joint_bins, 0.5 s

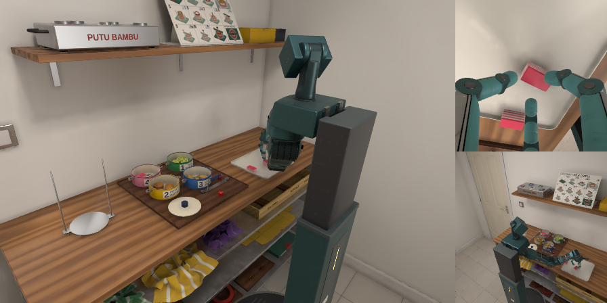R joints 56 48 76 26 -92 146, 437 -443 63, 0 0 -100, -97 23 0, 42, tips 0 -29 153, 25 15 152, -25 15 153. Torso joints 591. Base. Camera -376 801 760, 61 -68 -42, -73 -68 4

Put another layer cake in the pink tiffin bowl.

128 120 120 128 143 122 73 128 128 128 128 128 128 128 128 128 128 128 128 128
